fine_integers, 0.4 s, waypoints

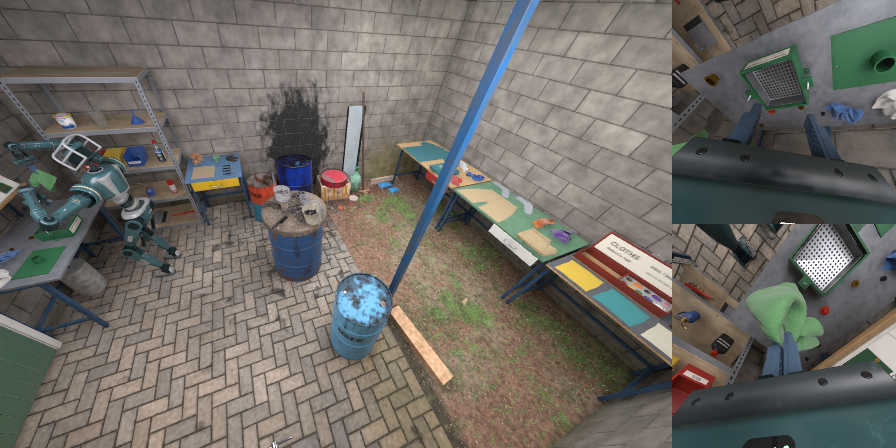R 468 -58 449, 0 1 -100, 42 91 1, 2. L 316 267 329, 34 -24 -91, 42 90 -8, 60. Base. Camera -1476 1937 1540, -19 -70 -69, -98 20 7
46812,-5799,44906,-6797,-30666,-86,233,31615,26696,32902,5622,26792,-2395,6016,0,0,0

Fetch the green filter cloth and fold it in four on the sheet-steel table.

46863,-5800,45110,-4237,-31119,-74,43,33714,23741,33336,7708,24243,-3444,6016,-12,-4,-1
